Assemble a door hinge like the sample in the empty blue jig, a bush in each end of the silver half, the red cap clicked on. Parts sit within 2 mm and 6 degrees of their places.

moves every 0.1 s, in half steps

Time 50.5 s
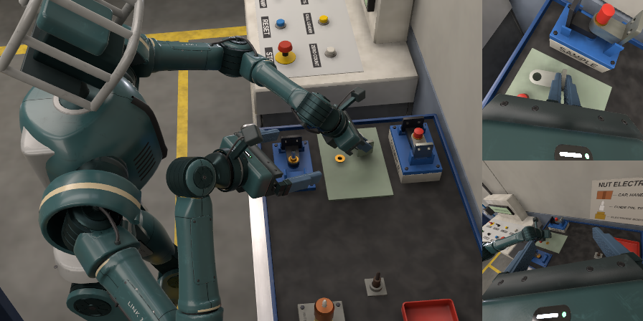C549 R511705435576540551556501417110e466737354 L557782507560578519529500404007e480750557

L463462485501502497500
L443462474501508497500e497486519
L425466467500514500500e500472524
L417470464501516502500e499474522
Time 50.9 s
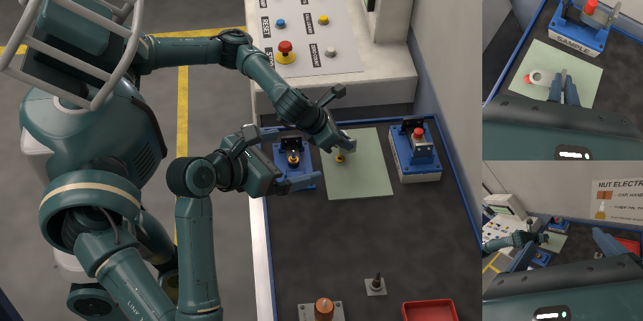C549 R511705436576540551556501417110e466737354 L544775501562577514523500403007e480747560

L414470463501518502500e499480518
L416472462501520502500e502474514
L414470463501518502500e507466510
L420472467500514500500e510460502
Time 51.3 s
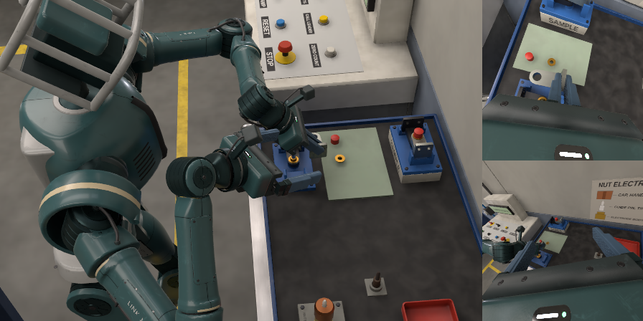C549 R511705435576540551556501417110e466737354 L526769493563577506510500400007e480741563

L428478470500512500500e512454497
L444490476e512456497
L461502484
L479510492
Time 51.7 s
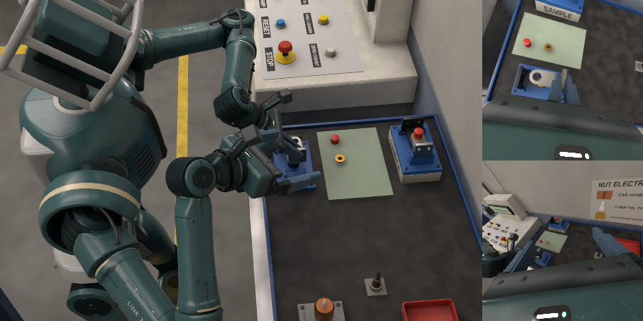C549 R511705435576540551556501417110e466737354 L516767489564577503506499400007e482734562

L491510495
hold
L500502500
L500500500
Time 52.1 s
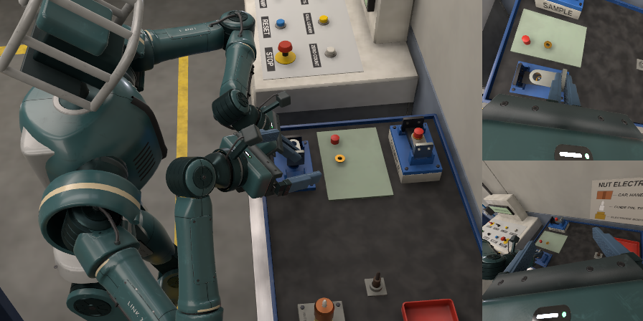C549 R511705435576540551556501417110e467737354 L515769489563577503506499400007e482735562

hold
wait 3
L500506500501502502500
L499514498
L500522500
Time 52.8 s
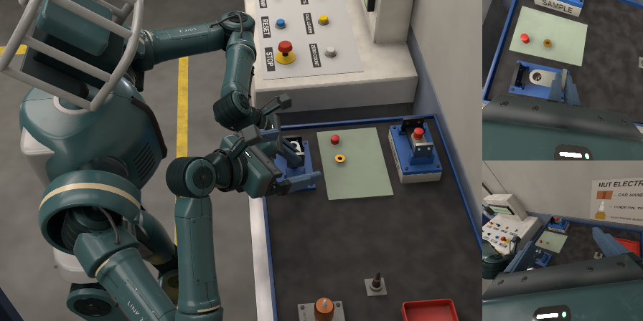C549 R511705435576540551556501417110e467737354 L515771489563578503505500400007e482736562

L500528500
L498528501
L498526501
L500518500
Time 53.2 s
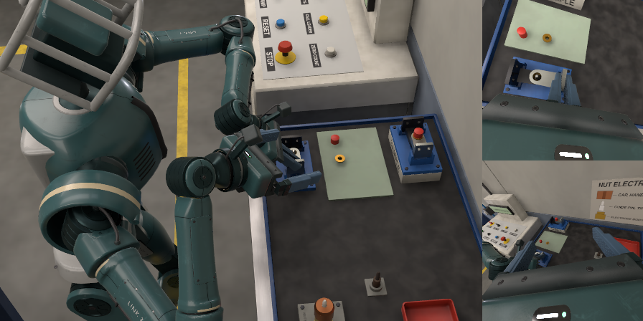C549 R511705435576540551556501417110e467737354 L515777489563578503505500400007e481739562

L500514500
hold
L500502500
hold
hold
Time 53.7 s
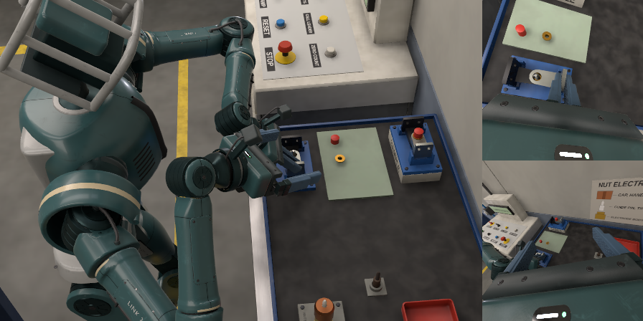C549 R511705435576540551556501417110e467737354 L515778489563578503505500400007e481740562

L500500500500500500512
hold
hold
hold
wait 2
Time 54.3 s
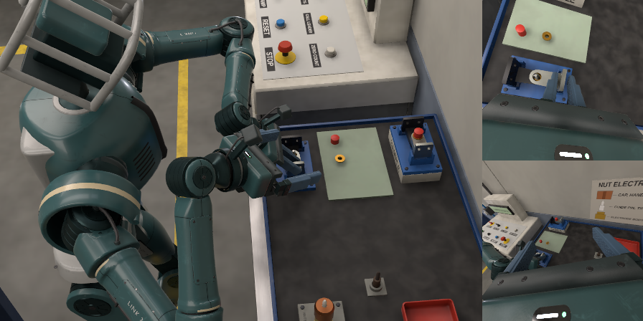C549 R511705435576540551556501417110e467737354 L515778489563578503505500400019e481740562

L500488500
L501472502
L509452507
L521446513501500502519
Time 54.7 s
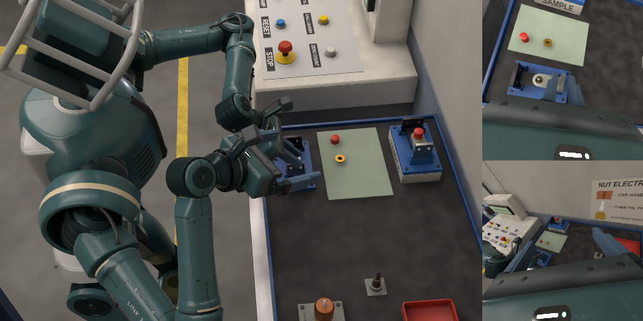C549 R511705435576540551556501417110e467737354 L517771490563578503505500400020e481737563

L542470526
L559506536500498500500
L569538544500496500500e482506529
L573554547500494500500
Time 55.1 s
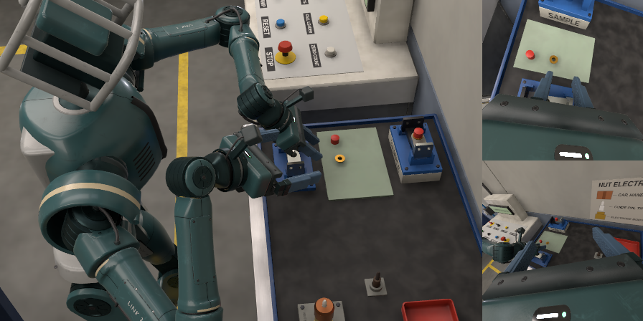C549 R511705435576540551556501417110e467737354 L529774497562578505507500400038e479736567

L566552541
L550542531
L530526520
L516514511
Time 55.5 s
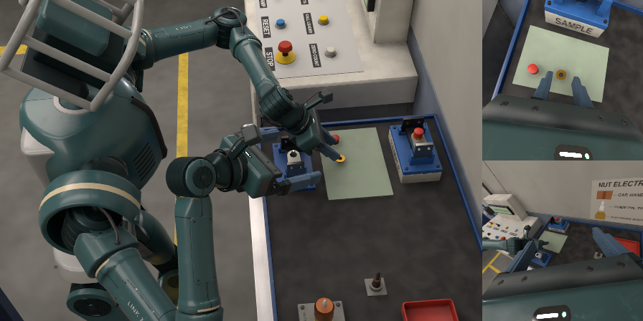C549 R511705435576540551556501417110e467737354 L539781503562578505508500400038e477739570

L505506502500498500500
hold
hold
hold
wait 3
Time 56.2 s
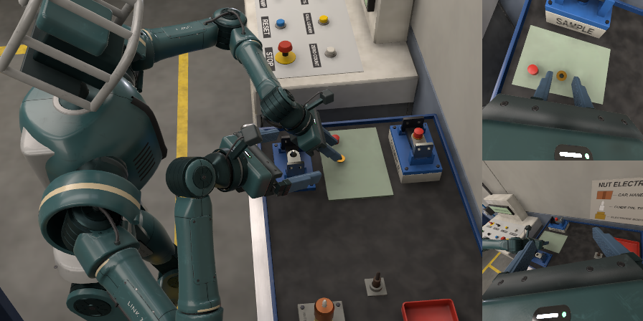C549 R511705435576540551556501417110e467737354 L539782503562578506509500400038e477739570

L507504501
L514512503497500499500
L519524503
L520530502
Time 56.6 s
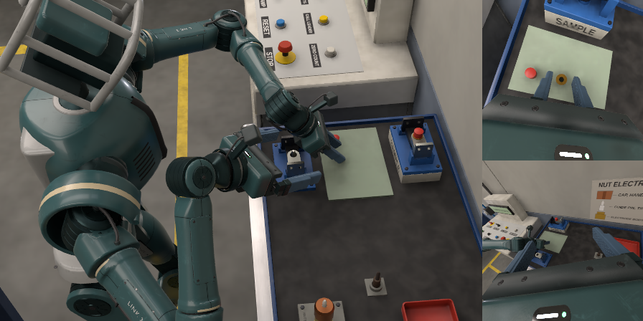C549 R511705435576540551556501417110e467737354 L542784504562578505509499400038e477740570

L513526501
L506518499
hold
L500502500
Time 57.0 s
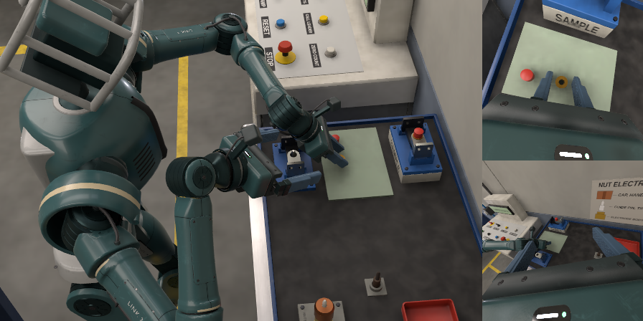C549 R511705435576540551556501417110e467737354 L543788504562578505509499400038e477742569

hold
L500500500500500500476
hold
hold
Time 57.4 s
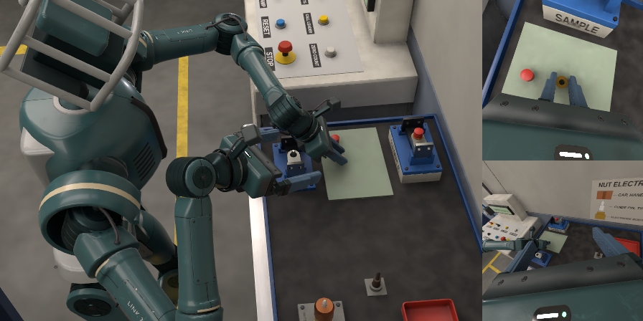C549 R511705435576540551556501417110e467737354 L543788504562578505509499400023e477742569

hold
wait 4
L498488501
L496476500
L480464500
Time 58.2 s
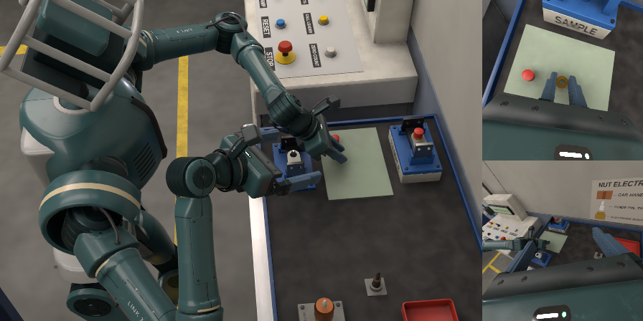C549 R511705435576540551556501417110e467737354 L543786504562578505509499400023e477741569

L460458498
L436454493500502500500e495476518
L419454489
L414456491501502502500
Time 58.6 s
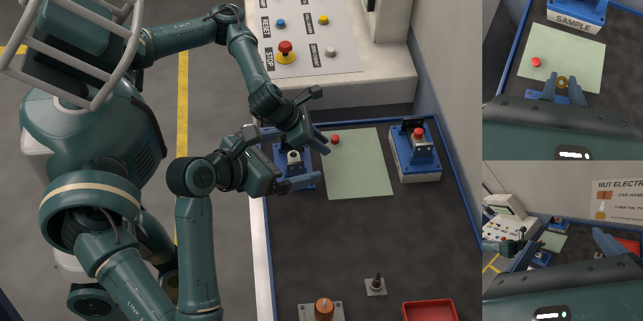C549 R511705435576540551556501417110e467737354 L531776502563578504508499400023e476737573

L418460492
L436474493
L455494496
L475506498
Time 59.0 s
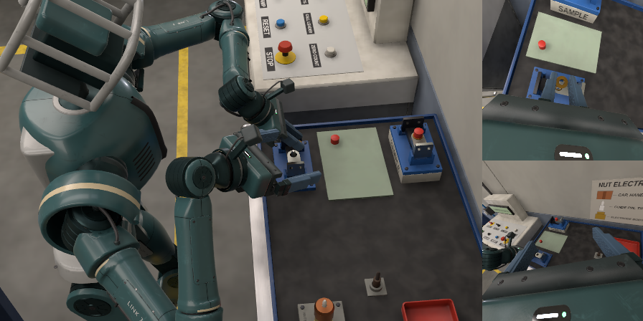C549 R511705435576540551556501417110e467737354 L517771501562578504507499400023e475736574

L488510498
L497508499
hold
hold
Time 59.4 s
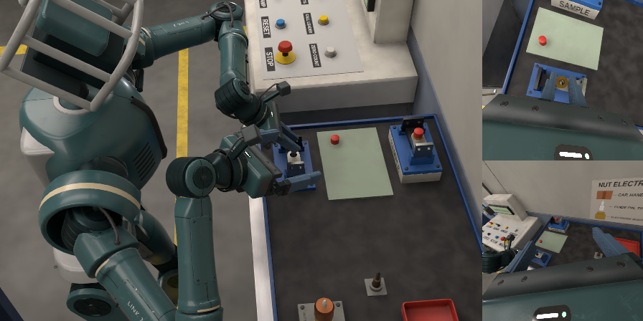C549 R511705435576540551556501417110e467737354 L515772501562579504507499400023e475737573

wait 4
L500508500
L498516501
L498524501
L500526500
